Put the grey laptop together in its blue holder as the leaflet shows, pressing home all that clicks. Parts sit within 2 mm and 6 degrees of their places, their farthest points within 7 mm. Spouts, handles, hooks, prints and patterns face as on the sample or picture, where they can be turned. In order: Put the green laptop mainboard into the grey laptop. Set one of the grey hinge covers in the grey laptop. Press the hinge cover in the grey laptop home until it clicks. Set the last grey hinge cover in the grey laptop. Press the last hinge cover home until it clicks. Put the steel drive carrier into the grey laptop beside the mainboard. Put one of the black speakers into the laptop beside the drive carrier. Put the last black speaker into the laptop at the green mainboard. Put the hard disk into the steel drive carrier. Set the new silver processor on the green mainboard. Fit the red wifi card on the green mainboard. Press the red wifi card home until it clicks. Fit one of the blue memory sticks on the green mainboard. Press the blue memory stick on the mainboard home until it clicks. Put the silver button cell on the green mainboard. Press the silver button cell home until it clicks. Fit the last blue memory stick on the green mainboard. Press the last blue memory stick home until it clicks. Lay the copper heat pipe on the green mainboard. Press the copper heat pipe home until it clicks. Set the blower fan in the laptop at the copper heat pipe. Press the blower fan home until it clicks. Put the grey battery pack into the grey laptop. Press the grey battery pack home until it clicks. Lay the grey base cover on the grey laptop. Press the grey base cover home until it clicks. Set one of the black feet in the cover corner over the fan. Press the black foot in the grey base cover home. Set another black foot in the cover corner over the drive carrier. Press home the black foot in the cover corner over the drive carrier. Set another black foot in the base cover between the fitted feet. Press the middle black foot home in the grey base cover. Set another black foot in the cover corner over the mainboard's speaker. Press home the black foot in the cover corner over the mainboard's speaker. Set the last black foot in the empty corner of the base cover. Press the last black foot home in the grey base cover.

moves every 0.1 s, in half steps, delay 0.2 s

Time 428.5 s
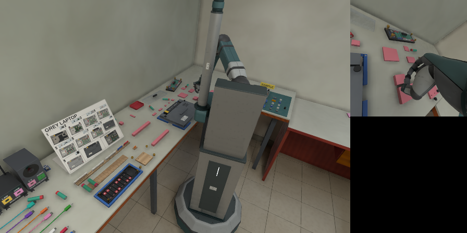C536 R556712637499600501477499597003t518533606i519559608m506545563e579583569

R419500420498480500500
R419500420500480500500
R416500418500480502500
R414502419498478502500
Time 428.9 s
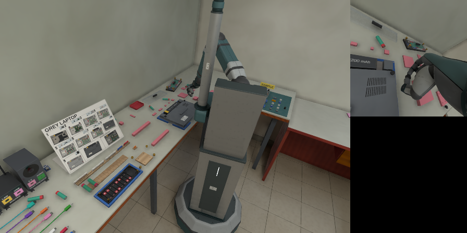C536 R540712620498600501463499593003t518533606i519559608m506545563e569579564

R417508422498478500500
R426526427498480500500
R437542436500482502500
R458548457500488502500
